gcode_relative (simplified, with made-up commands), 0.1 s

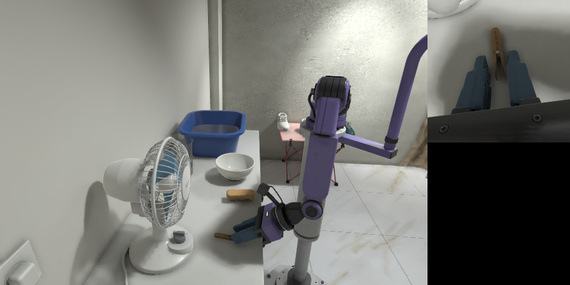R 524 106 22, 51 -65 -57, -78 -62 0, 23. Camera 918 534 557, -54 -73 -41, -80 60 -2

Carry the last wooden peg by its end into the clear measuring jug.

G91 G1 X0.0 Y0.0 Z0.0 A0.0 B0.0 C0.0 S20.2
